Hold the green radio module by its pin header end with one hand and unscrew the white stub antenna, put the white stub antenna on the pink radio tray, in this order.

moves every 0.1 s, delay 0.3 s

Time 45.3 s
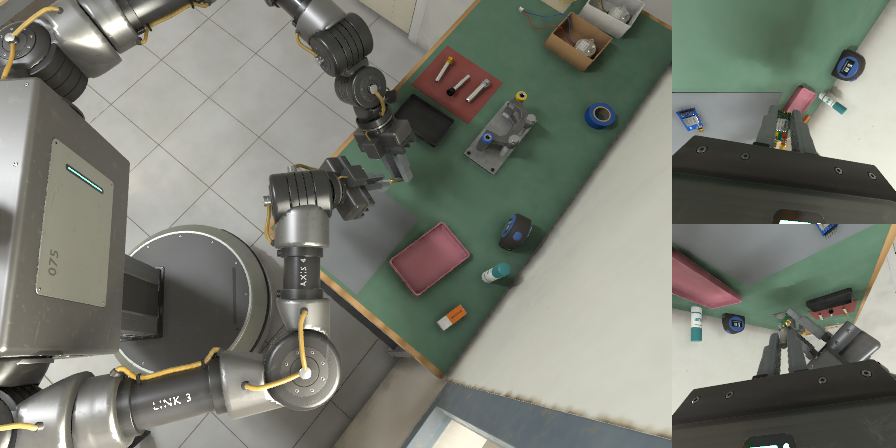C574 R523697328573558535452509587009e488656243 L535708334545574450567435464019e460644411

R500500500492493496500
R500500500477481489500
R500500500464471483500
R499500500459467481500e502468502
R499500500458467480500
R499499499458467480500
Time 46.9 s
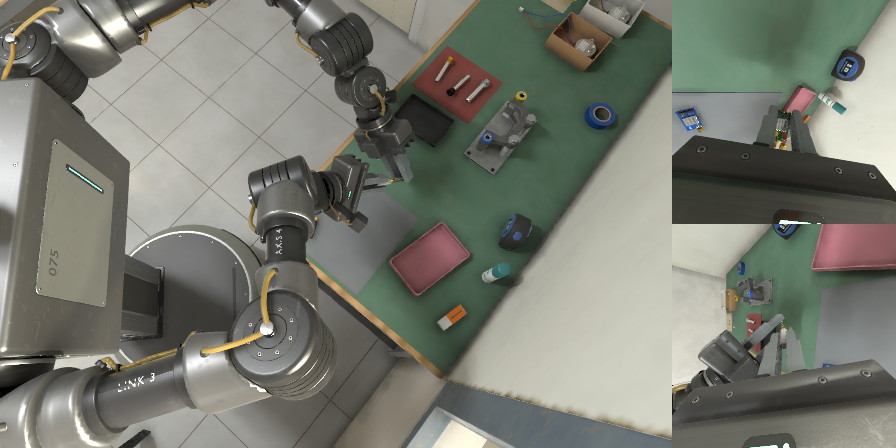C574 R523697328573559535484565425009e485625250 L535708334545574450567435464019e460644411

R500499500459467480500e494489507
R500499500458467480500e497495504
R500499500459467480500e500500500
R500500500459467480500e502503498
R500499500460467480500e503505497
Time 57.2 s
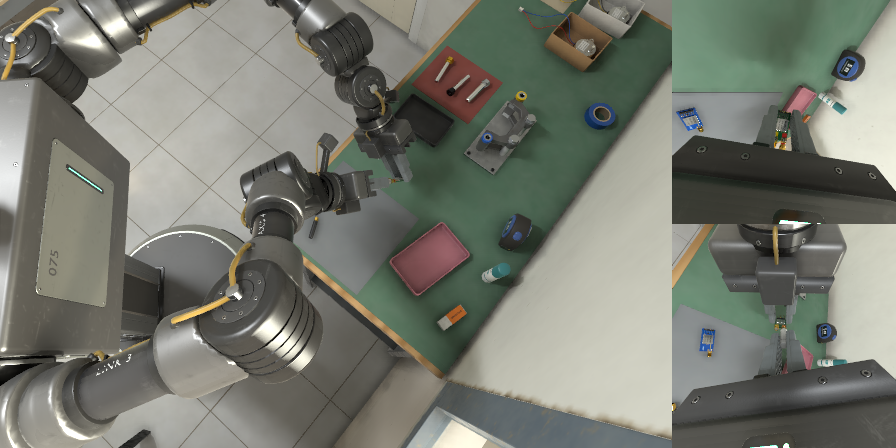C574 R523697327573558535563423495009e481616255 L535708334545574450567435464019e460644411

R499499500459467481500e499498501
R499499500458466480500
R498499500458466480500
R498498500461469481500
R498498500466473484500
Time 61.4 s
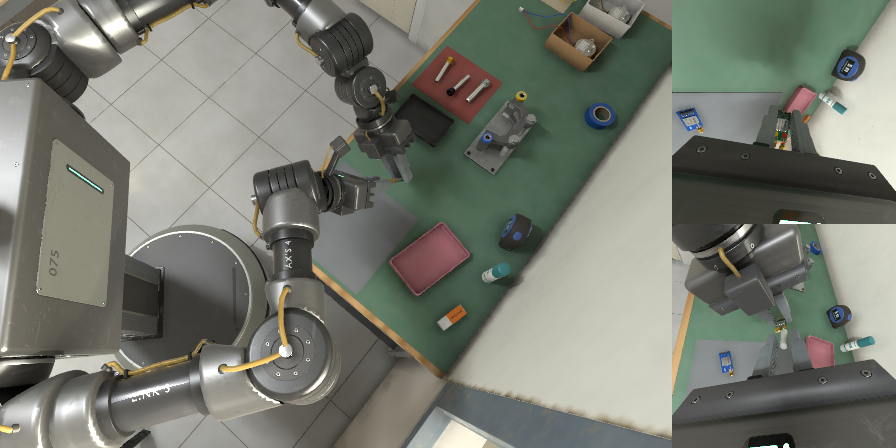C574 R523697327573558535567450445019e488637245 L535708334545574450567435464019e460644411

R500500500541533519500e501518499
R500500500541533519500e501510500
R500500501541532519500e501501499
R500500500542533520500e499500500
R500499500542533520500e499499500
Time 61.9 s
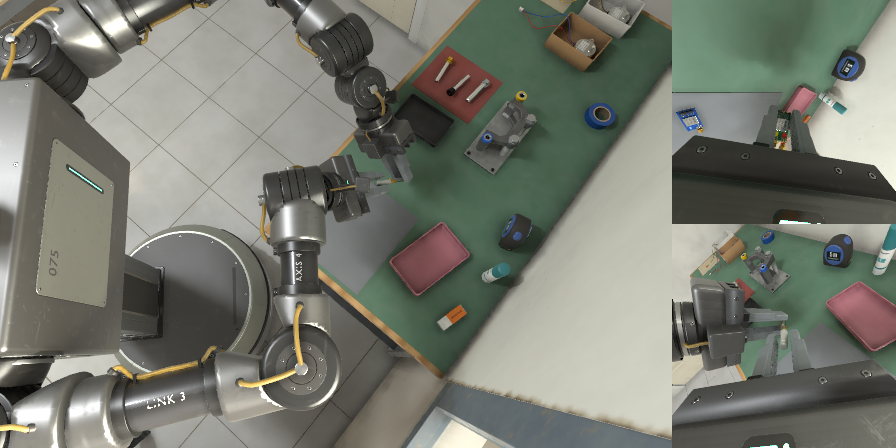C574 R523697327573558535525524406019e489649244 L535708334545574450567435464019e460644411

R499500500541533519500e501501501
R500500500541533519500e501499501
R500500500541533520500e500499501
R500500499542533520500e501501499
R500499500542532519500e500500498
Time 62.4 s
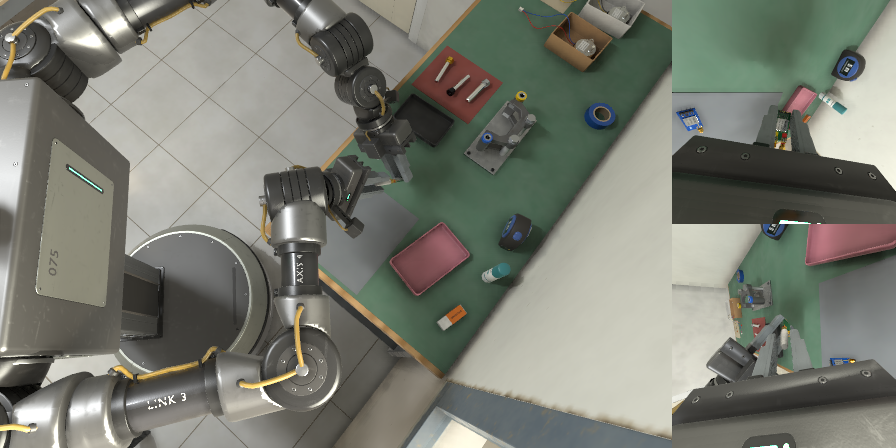C574 R523697327573558535463578449019e488650243 L535708334545574450567435464019e460644411

R500500500542533519500e500499500
R500500500541533520500e500501501
R500500500541533520500e500504501
R499500500542533520500
R499499500533526515500e500516499
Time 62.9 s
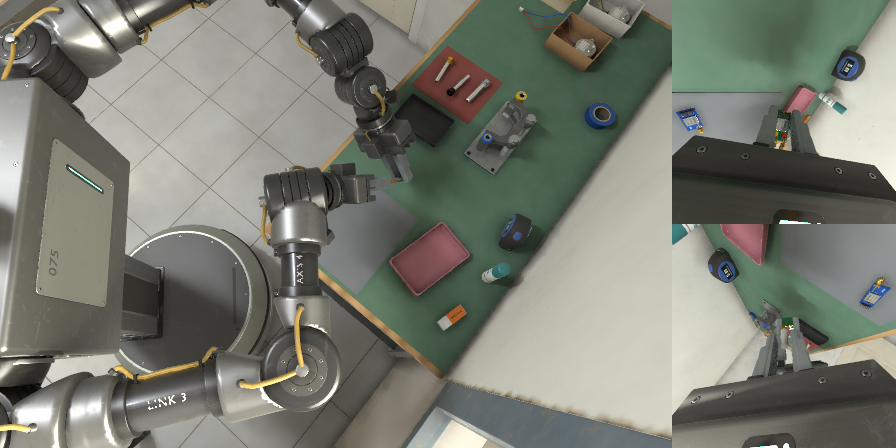C574 R523697327574558535432564536019e489650243 L535708334545574450567435464019e460644411

R500500499518514509500
hold
hold
R499500500500500499489
hold
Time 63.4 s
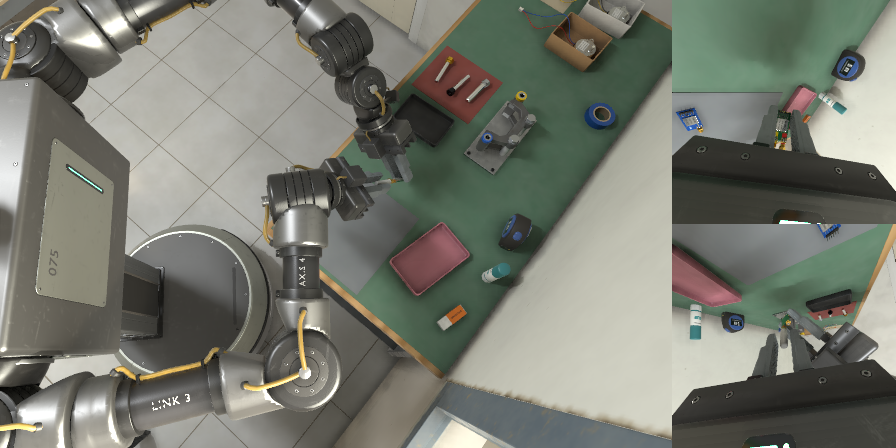C574 R523697327573558535451509587019e488655243 L535708334545574450567435464019e460644411

R500500500500500500500
hold
R500500500500500500497
hold
R500500500492493496500
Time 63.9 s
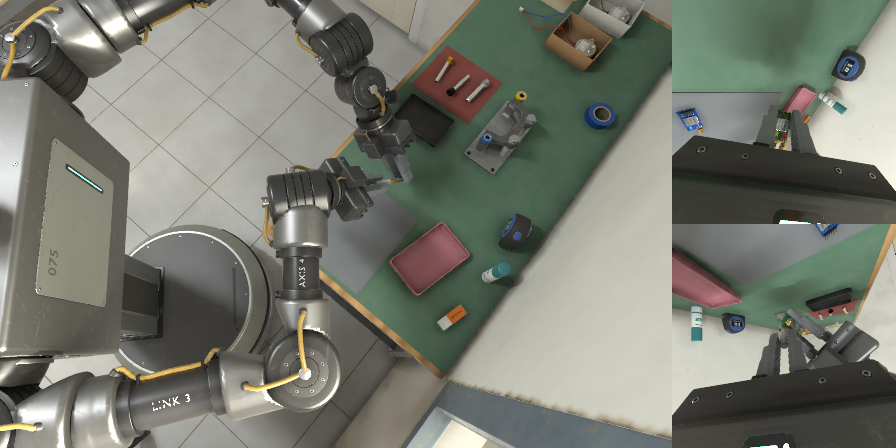C574 R523697327574558535452509587009e488655243 L535708334545574450567435464019e460644411

R500499500476481489500
R500499500464472483500
R500499500459468481500e501469504
R500500500458467481500
R500500500458467480500
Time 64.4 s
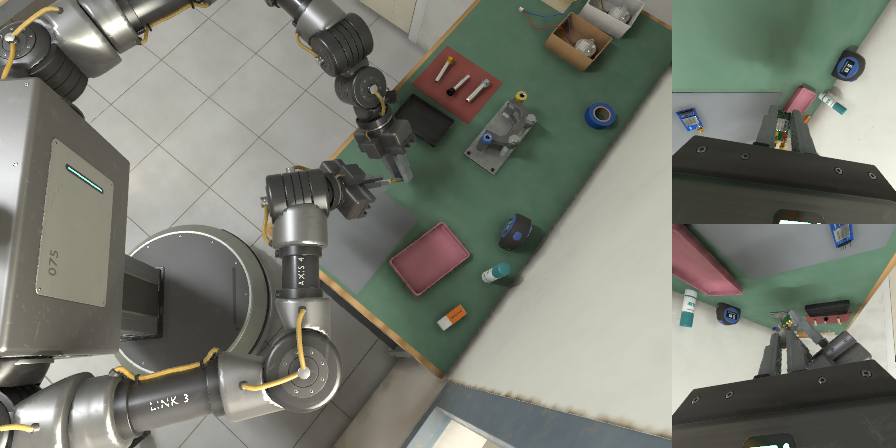C574 R523697327573558535441530575008e488653243 L535708334545574450567435464019e460644411

R500500500459467480500e497471505
R500500500459467480500
R500499500458467480500
R500499500458467480500
R500499500458467481500e492471511
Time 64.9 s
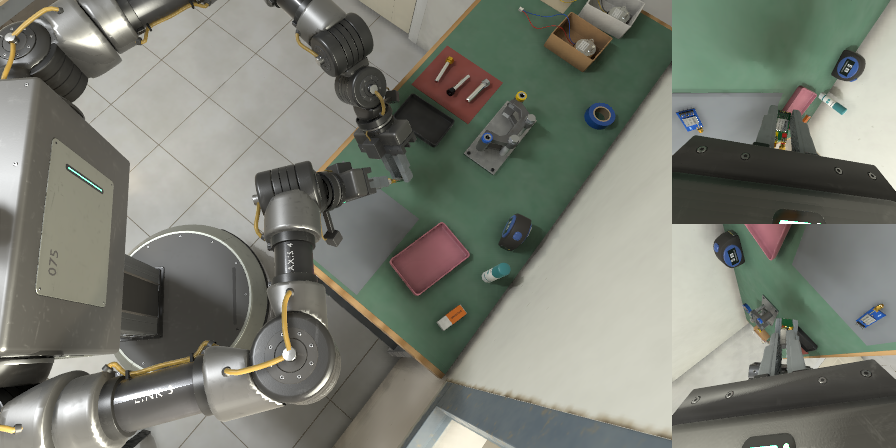C574 R523697327573558535439579496008e488638245 L535708334545574450567435464019e460644411

R500499500459467480500
R500499500458467480500
R500499500458467480500e488472515
R500500500458467480500
R500500500459467480500e492484509
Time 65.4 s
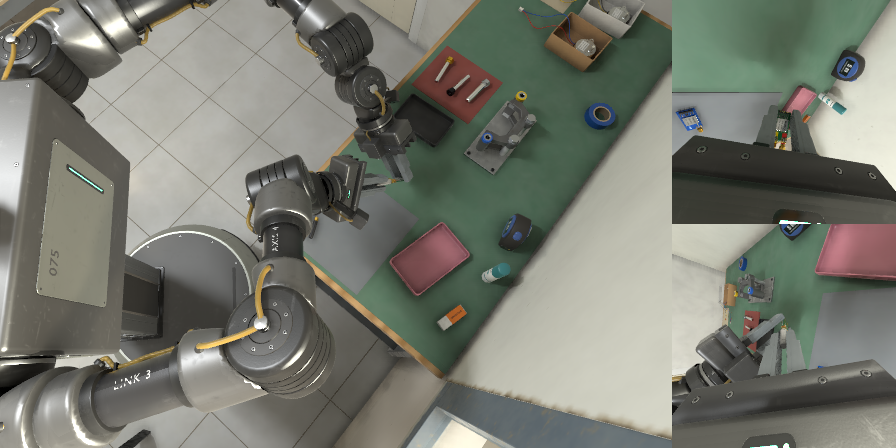C574 R523697327573558535491560420008e485625250 L535708334545574450567435464019e460644411

R500500500459467480500e498497502
R501499499459467480500e501501499
R501499500458467480500e500500500
R500499500459467480500e500499500
R500500501458467480500e500500499
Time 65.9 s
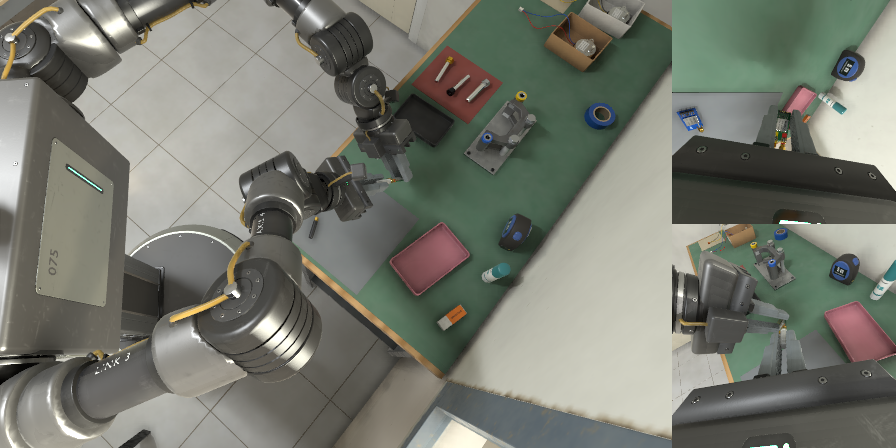C574 R523697327573558535550488414008e481616255 L535708334545574450567435464019e460644411

R500499500459467481500e500499499
R500500500459467481500e500500500
R500499500459467480500e500499500
R500500500458466480500e501501498
R500499500458466480500e500500499
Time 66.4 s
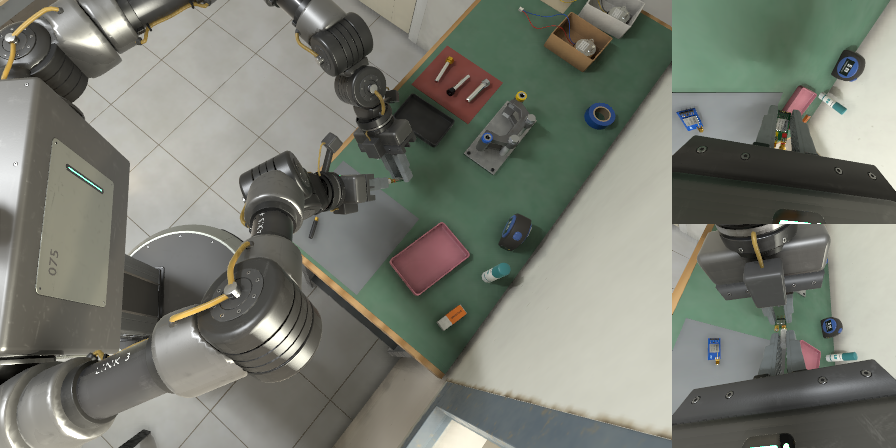C574 R523697327573559535566427482008e480615256 L535708334545574450567435464019e460644411

R499499500459467480500e499498500
R499499500459467480500e499498501
R499499500459467481500
R499499500458467481500
R499498500461468481500
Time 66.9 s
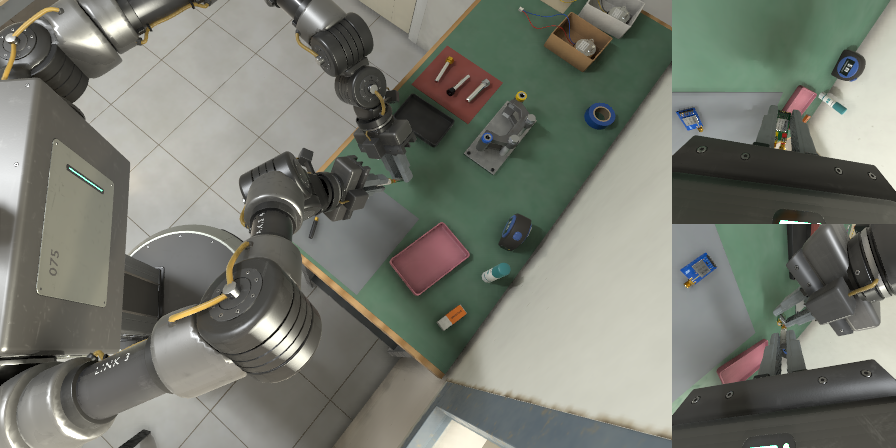C574 R523697327574558535525429566008e480615256 L535708334545574450567435464019e460644411

R498499500465472483500
R498499500469475485500e477477525
R498499499479483490500e474477527
R498498499490492495500
hold
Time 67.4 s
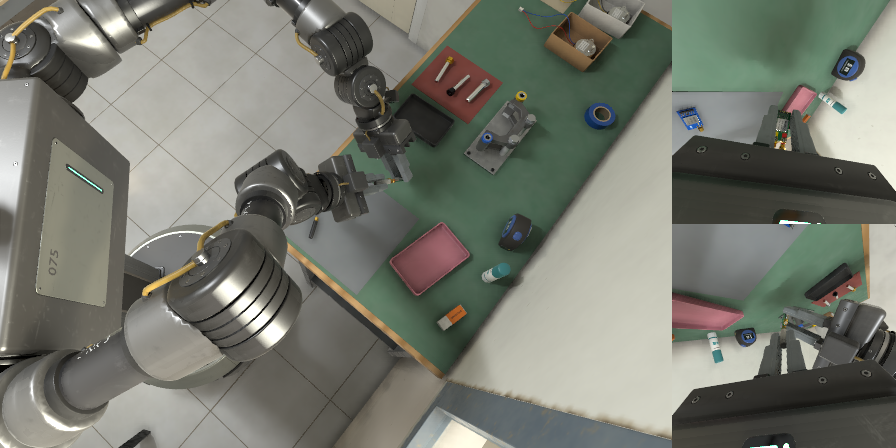C574 R523697327573558535466487593008e475608261 L535708334545574450567435464019e460644411

R500499499
hold
R500500500500500500500
hold
hold
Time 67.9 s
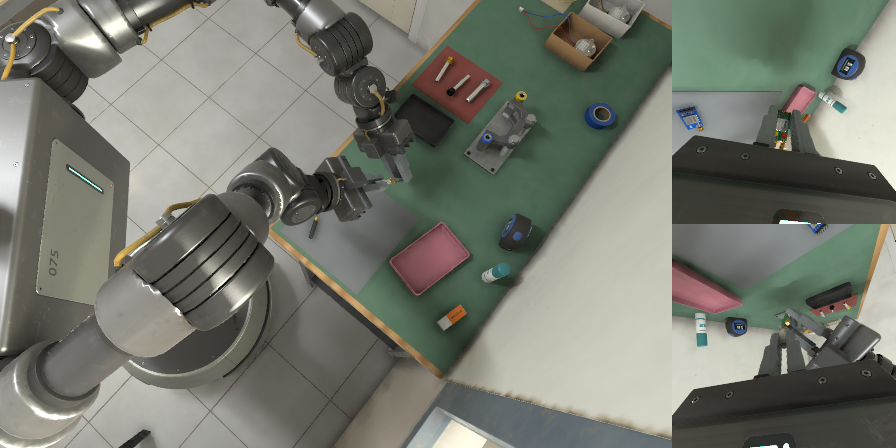C574 R523696327573558535455502589009e468602268 L535708334545574450567435464019e460644411

hold
hold
R500500500
hold
hold
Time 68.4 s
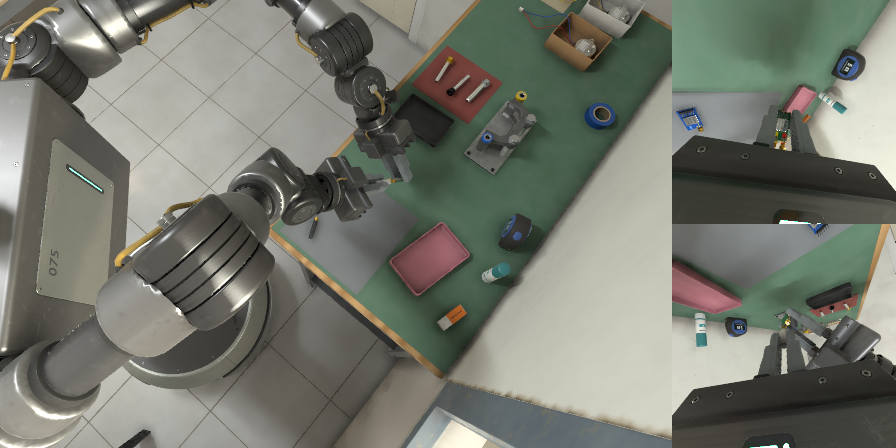C574 R523697327573558535455503589009e469603268 L535708334545574450567435464019e460644411

hold
R499499499500500500510
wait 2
R500500500
R500500500506505503500e508506492
R499500500521516510500e525521473
R500499499534527516500e531529466
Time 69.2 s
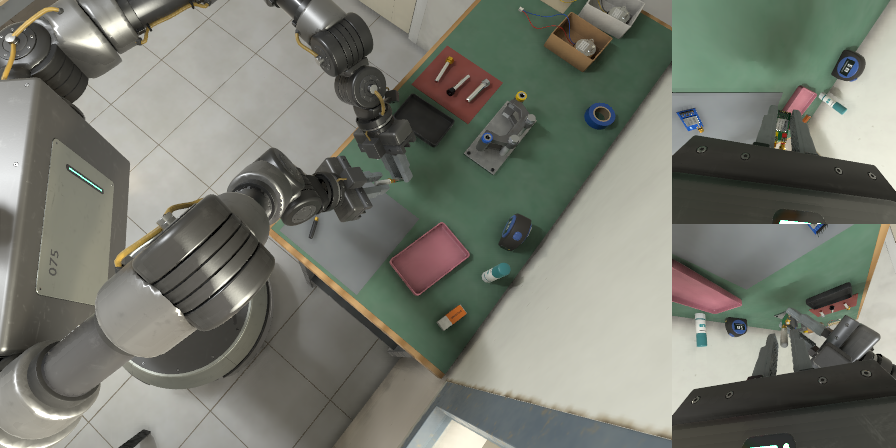C574 R523697327573558535455503589018e469602268 L535708334545574450567435464019e460644411

R501500498540532519500
R501500500542533519500
R500501501542533519500
R501500501541533519500
R501501500541533519500
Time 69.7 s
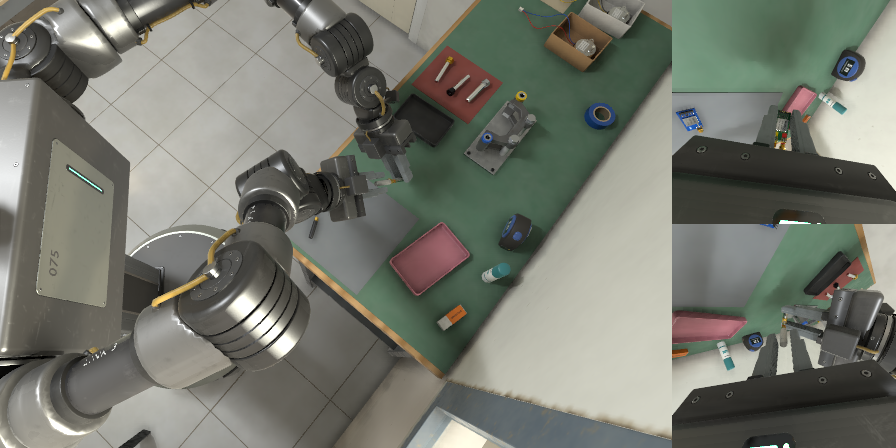C574 R523696327573558535487462591018e478611258 L535708334545574450567435464019e460644411

R501501500542533520500
R500500500542532519500
R500499500542533519500
R499500500541533519500
R500500500542533519500e505523494
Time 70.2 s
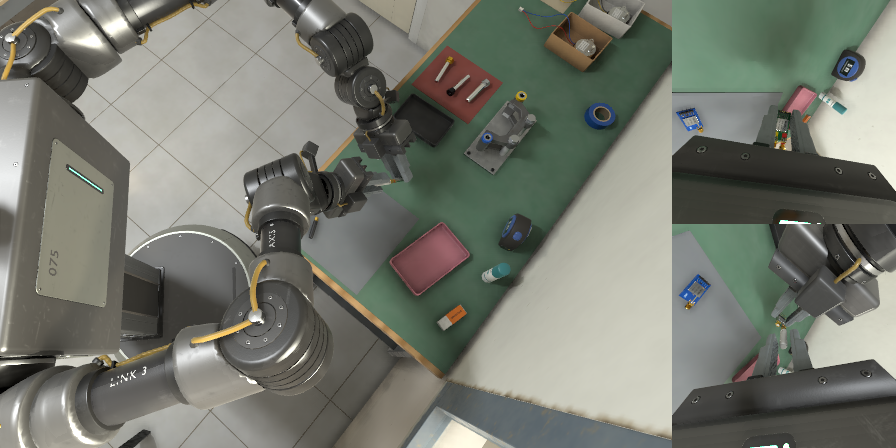C574 R523697327573558535548419534018e485624250 L535708334545574450567435464019e460644411

R500500500541532519500
R500500501542533520500e503521495
R500500500541533519500
R500500500541533519500
R500500500542533519500
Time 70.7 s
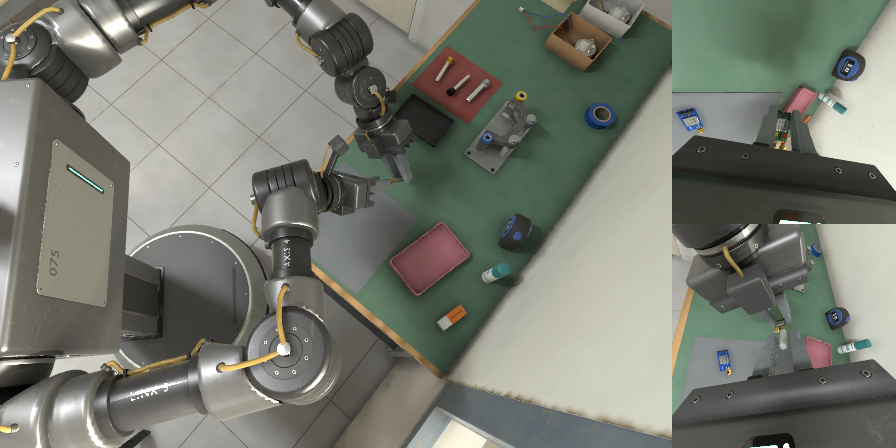C574 R523697327573558535567447448018e488636246 L535708334545574450567435464019e460644411

R500500500542533520500e500518497
R500500500542533519500e501510499
R500499500541533519500e500500501
R499500500542533520500e499498500
R500500500541533520500e501498501
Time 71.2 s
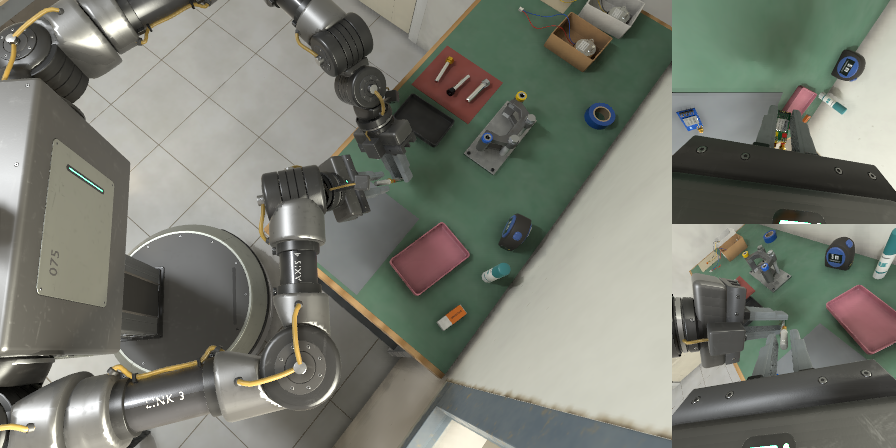C574 R523697327573558535528521406018e489648243 L535708334545574450567435464019e460644411

R500500500541533520500e500501501
R500499500542533520500e500503499
R499500500542533519500e499504500
R500500500541533519500e500502501
R500500500541533520500e500499501
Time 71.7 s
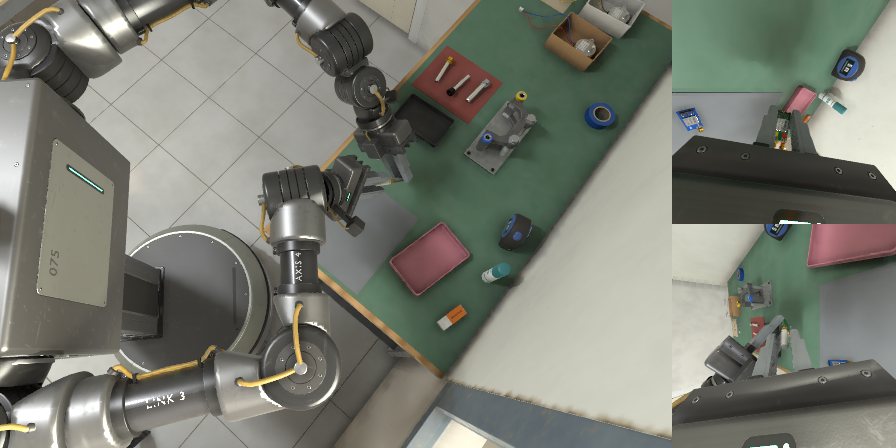C574 R523697327573558535465576446018e489649244 L535708334545574450567435464019e460644411

R500500500542533520500e501499499
R499500499542533520500e499500499
R499500500542533520500e499501500
R500500500542533520500
R500500500535528517500
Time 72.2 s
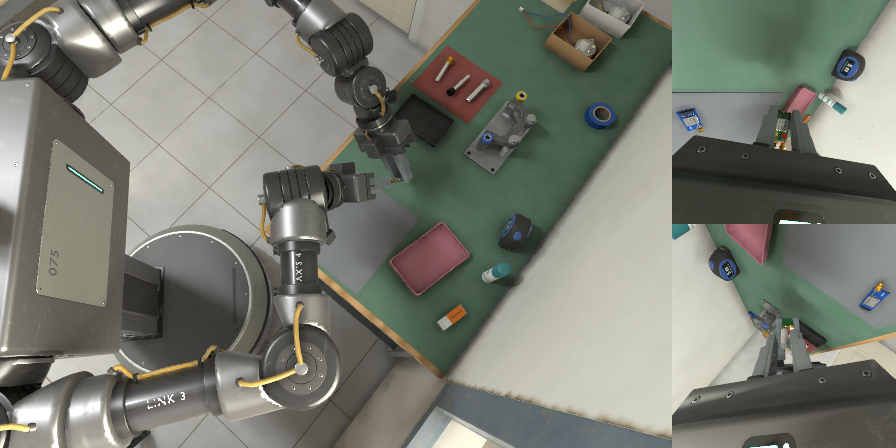C574 R523697327573558535432566532018e489649243 L535708334545574450567435464019e460644411

R500500499521517510500e498513500
hold
hold
R500500500500500500489
R500500500
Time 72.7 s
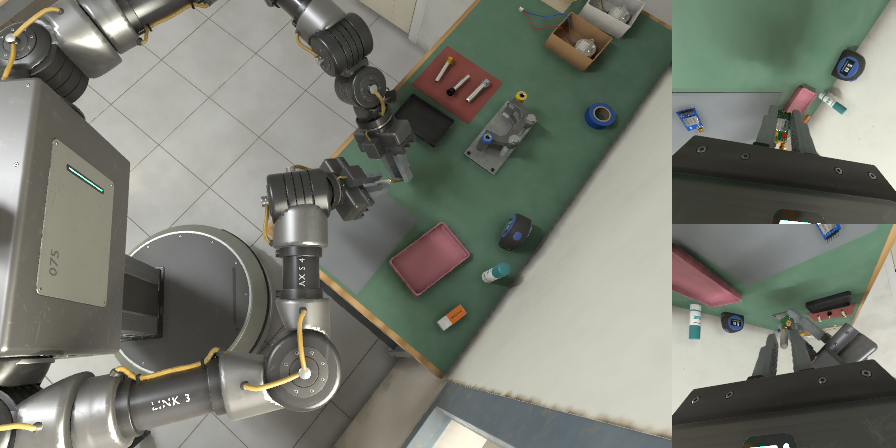C574 R523697327573559535451510587018e488655243 L535708334545574450567435464019e460644411

hold
hold
R500499500500500499497
hold
R500500500494495497500
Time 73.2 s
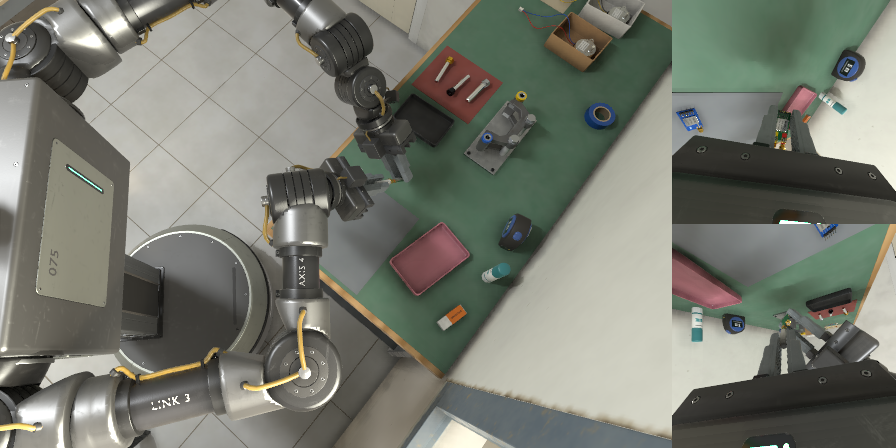C574 R523697327573558535452509587009e488654243 L535708334545574450567435464019e460644411

R500500500480483491500
R500499500466473484500
R500499500459468480500e500469504
R499499500459467480500
R499500500459467480500
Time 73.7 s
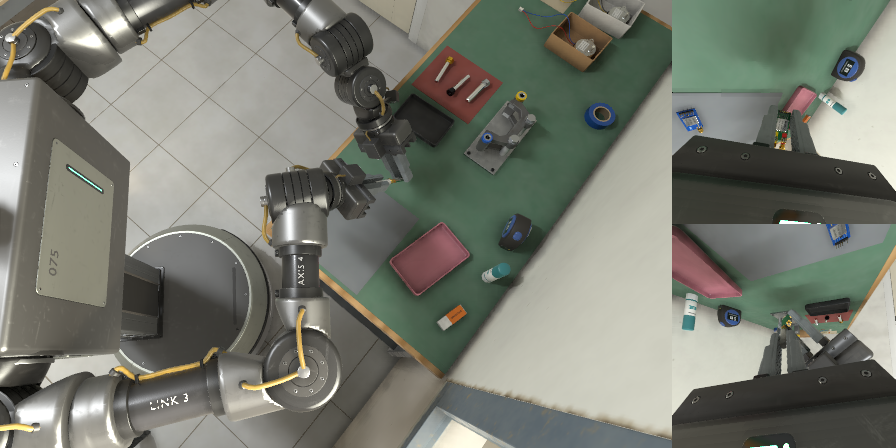C574 R523697327573558535441527576009e488653243 L535708334545574450567435464019e460644411

R500500500459467481500
R500500500458467480500e496471509
R500499500459467480500
R500499500458467480500
R500499500458467480500e492471511
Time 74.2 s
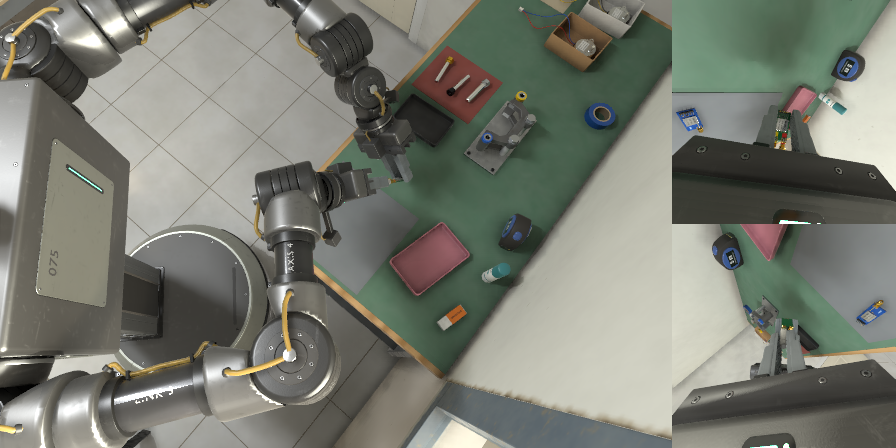C574 R523697327573558535438578499009e488639245 L535708334545574450567435464019e460644411

R500499499458467480500
R500499500459467480500
R500499500459467480500e489474514
R500499500458467480500
R500499500458467480500e491483511
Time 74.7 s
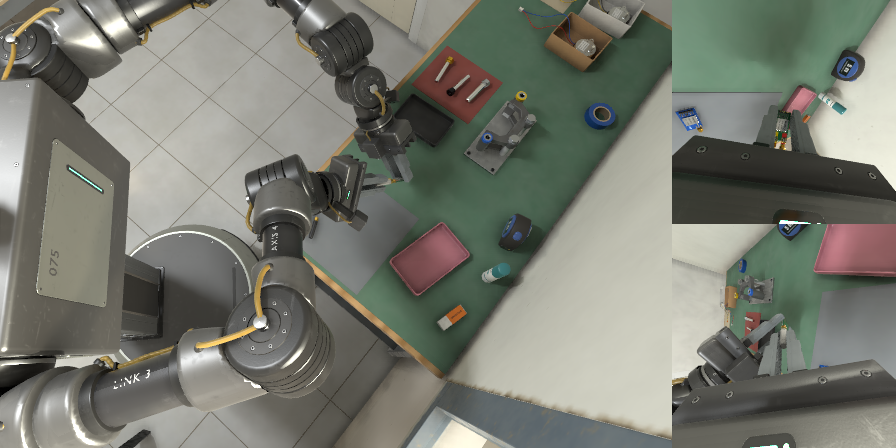C574 R523697327573558535488562422009e485624250 L535708334545574450567435464019e460644411

R500499500459467480500e497495503
R500500499459467480500e500500500
R501499499459468480500e500500500
R500499500458467480500e500500500
R500499501459467481500e500499499
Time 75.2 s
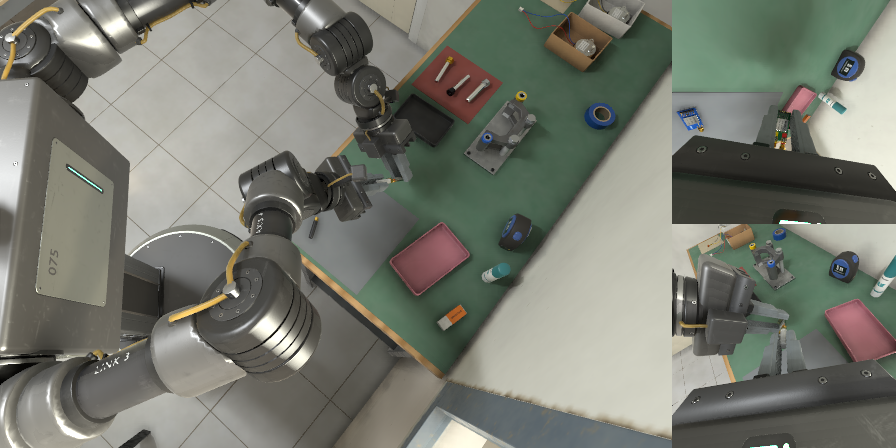C574 R523697327573558535548491413009e480615255 L535708334545574450567435464019e460644411

R500499500459467481500e500499500
R500499500458467480500e500499500
R500500500459467480500e500501500
R500500500459467480500e500500499
R500499500459467480500e500500500
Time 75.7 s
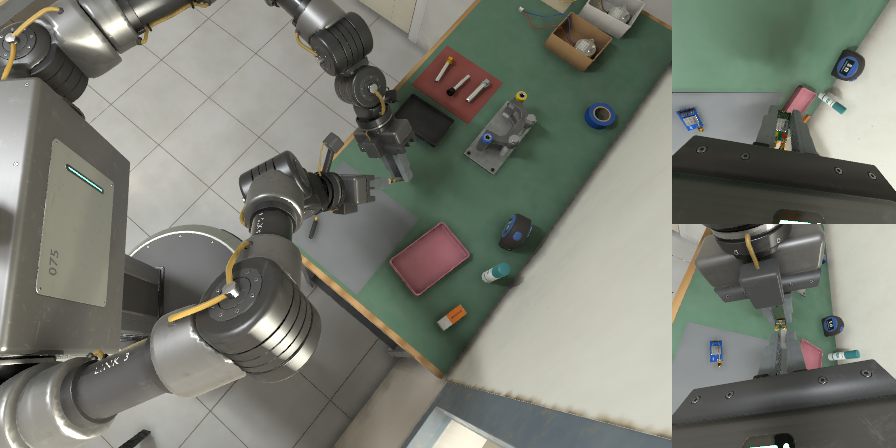C574 R523697327573558535567429479009e480615255 L535708334545574450567435464019e460644411

R499499500458466480500e500499500
R499499500459467481500e500499499
R499499499458467480500e496493504
R499499500458467480500
R498499500460468481500
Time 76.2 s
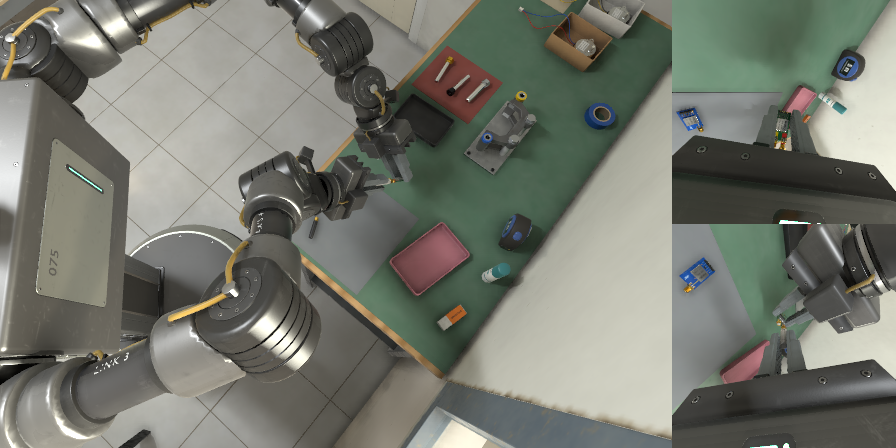C574 R523697327573558535527427563009e480615256 L535708334545574450567435464019e460644411

R498499500463471483500
R498499500467473484500e475475527
R500500499477481489500e473476528
R500499499489492495500
hold
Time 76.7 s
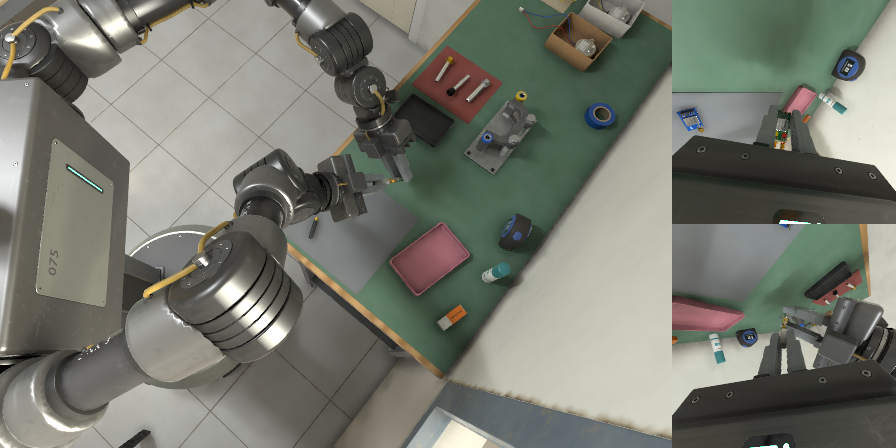C574 R522696327573558535467486593009e475608261 L535708334545574450567435464019e460644411

hold
hold
R499499499
R498498499
R498498499
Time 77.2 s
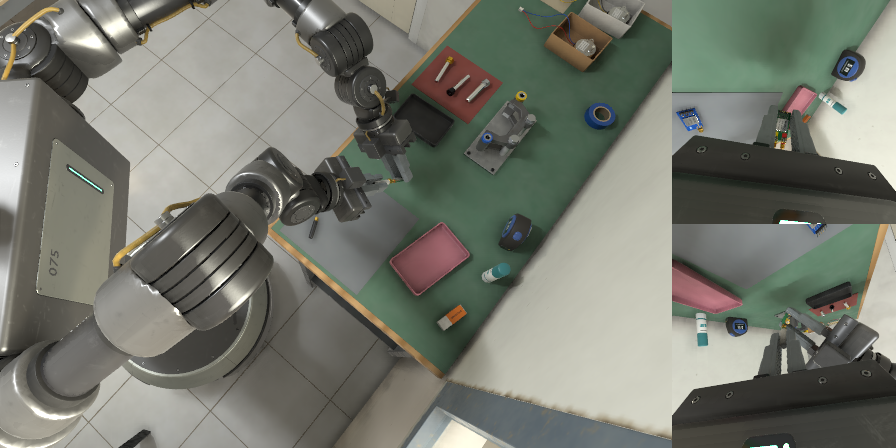C574 R522696327574558535456502590009e468602268 L535708334545574450567435464019e460644411

hold
hold
hold
R493495497e502497493
R487490493501501501500e505495486
R488490490505504503500e511498478
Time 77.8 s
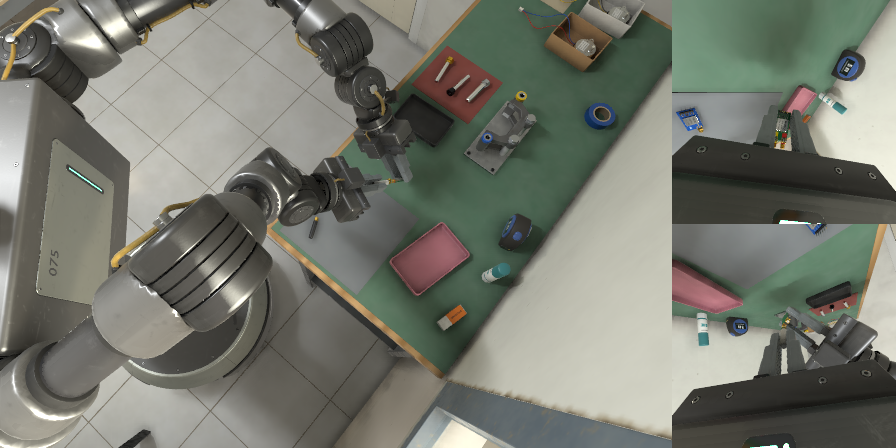C574 R522696327574558535456502590009e468602268 L535708334545574450567435464019e460644411

R493494490509507505500e515505476
R499499491512510507500e515509478
R502502492514511508500e512508482
R504504493514511508500
R505504493514511508500
